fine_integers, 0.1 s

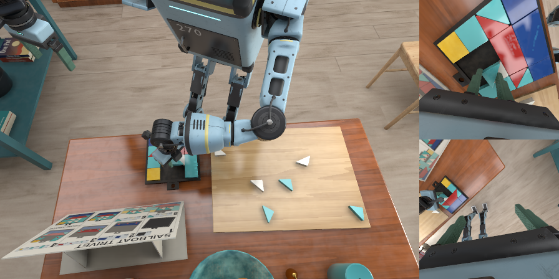R 461 -294 408, 0 0 -100, 0 -100 0, 110. L 489 42 51, 1 1 -100, -96 28 -1, 30. Camera 748 328 918, -40 -20 -89, -41 91 -2
46119,-29362,40783,-31403,-14,-10,11000,48933,4224,5085,-18734,25058,37,3043

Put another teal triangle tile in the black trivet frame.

46116,-29362,40778,-31404,2,-8,11000,48908,4278,5065,-18683,25091,107,2555
